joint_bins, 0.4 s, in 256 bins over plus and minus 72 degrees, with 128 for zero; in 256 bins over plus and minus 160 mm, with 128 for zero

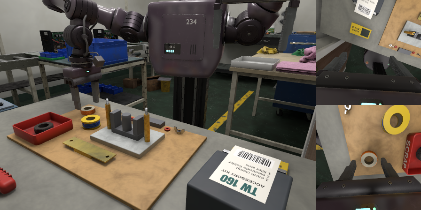R joints 135 59 -130 127 -77 17 76, 383 -255 46, 0 0 -100, 97 -23 0, 64. L joints 160 28 -138 100 -78 55 142, 451 210 251, 0 0 -100, 0 -100 0, 110. Torso joints 573. Base. Camera 916 186 288, -88 -32 -36, -34 94 -1

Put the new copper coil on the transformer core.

123 128 127 127 131 123 128 148 128 128 128 128 128 128 128 255 128 128 128 128
